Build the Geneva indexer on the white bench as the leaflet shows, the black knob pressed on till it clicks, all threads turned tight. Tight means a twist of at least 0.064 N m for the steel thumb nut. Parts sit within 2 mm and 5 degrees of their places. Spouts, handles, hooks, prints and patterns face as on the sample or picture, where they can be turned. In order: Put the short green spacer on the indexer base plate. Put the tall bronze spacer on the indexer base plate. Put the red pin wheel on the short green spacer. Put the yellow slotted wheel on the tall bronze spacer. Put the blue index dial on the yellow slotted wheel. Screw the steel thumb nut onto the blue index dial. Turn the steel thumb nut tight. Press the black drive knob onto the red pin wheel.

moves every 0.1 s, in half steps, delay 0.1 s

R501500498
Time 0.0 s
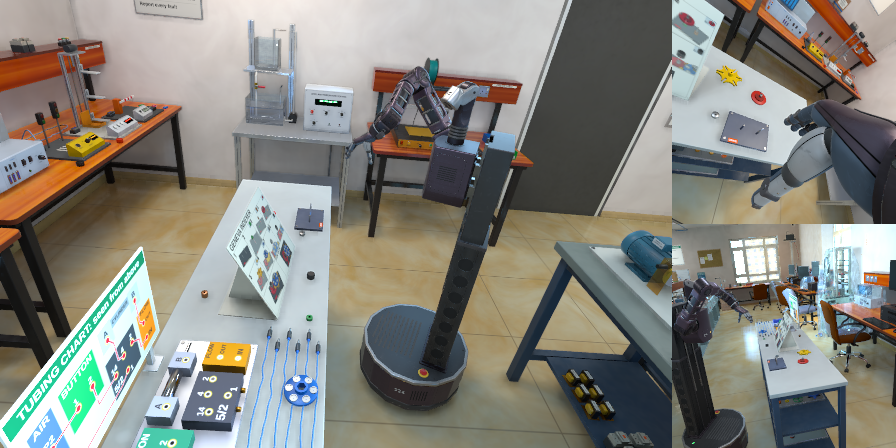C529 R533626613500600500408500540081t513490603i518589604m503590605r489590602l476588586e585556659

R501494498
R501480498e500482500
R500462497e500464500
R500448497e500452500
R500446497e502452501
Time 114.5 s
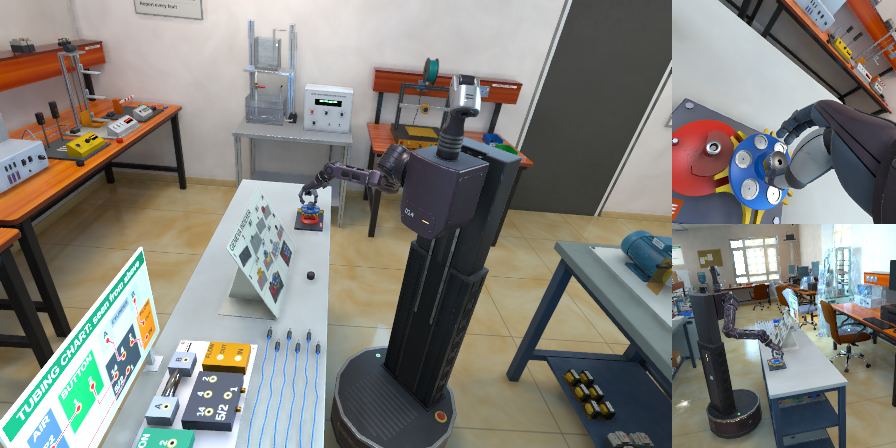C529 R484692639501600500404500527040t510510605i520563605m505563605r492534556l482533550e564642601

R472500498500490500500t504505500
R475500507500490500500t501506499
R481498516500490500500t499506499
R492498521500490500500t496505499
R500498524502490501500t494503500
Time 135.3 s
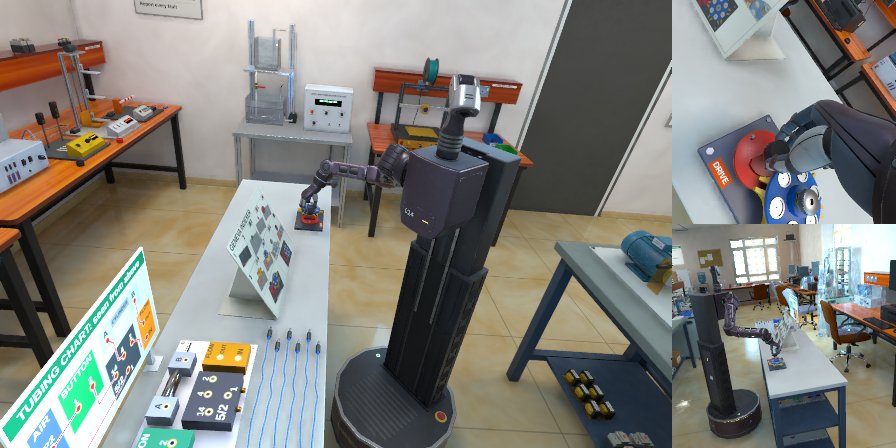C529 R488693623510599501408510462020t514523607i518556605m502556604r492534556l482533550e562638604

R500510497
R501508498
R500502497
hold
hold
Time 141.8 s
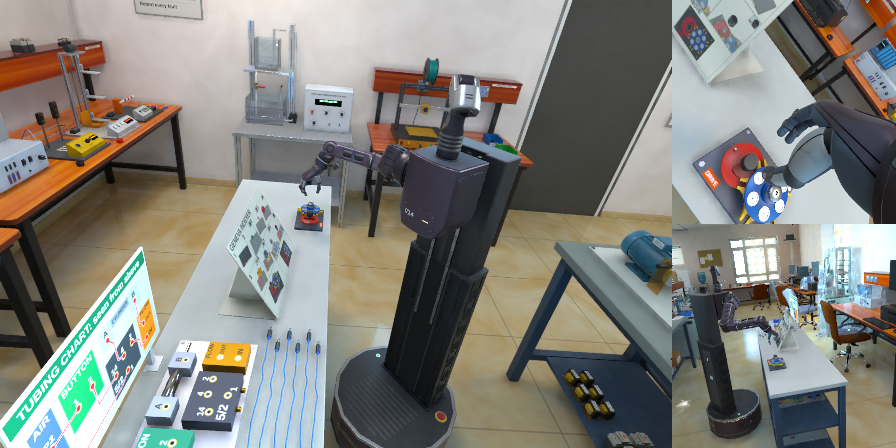C529 R488671623510599501405510471040t513513604i520566605m505565605r492534556l482533550e567629607

hold
hold
hold
hold
hold
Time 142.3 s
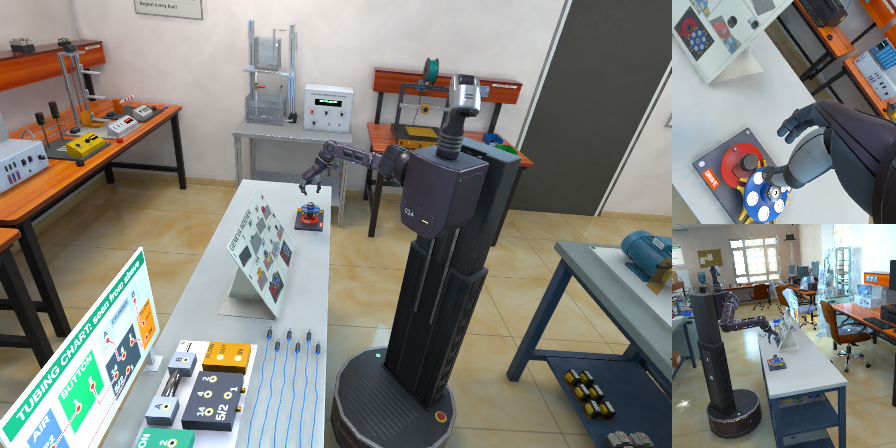C529 R488670623510599501405510471040t513513604i520566605m505565605r492534556l482533550e567629608

hold
hold
hold
hold
hold
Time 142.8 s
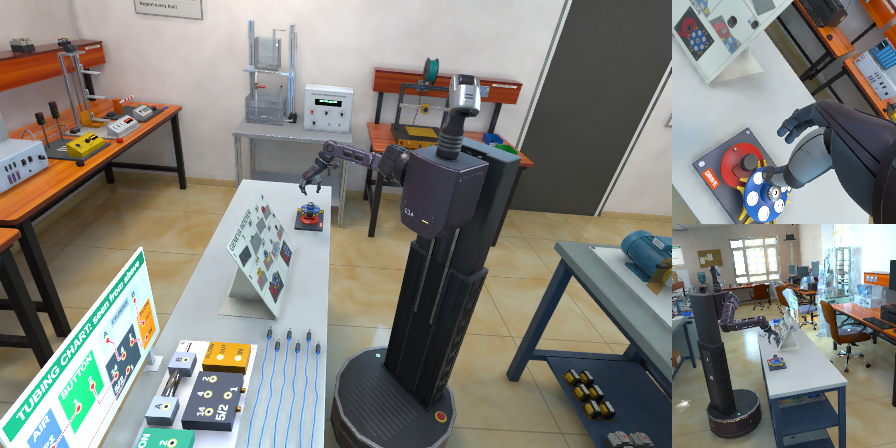C529 R488670623510599501405510471040t513513604i520566605m505565605r492534556l482533550e567629608

done
